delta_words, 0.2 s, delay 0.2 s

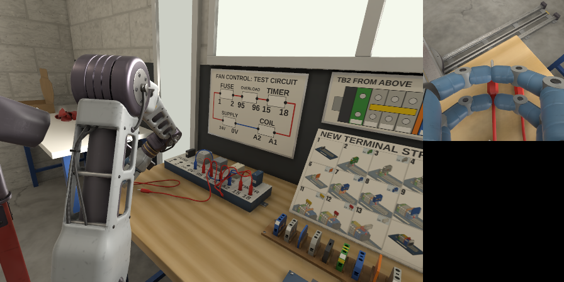R -319 400 688, -69 70 -19, -28 -1 96, 0, tips 19 -7 130, 18 4 130, -18 8 131, -18 -10 131. Base. Camera 1246, 2 32 95, 100 -5 0

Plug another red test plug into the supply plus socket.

R right 24 up 58 away 40 tipaway 2 cw 16 tipright 16 open 1t500508495i500488492m500486491r500513492
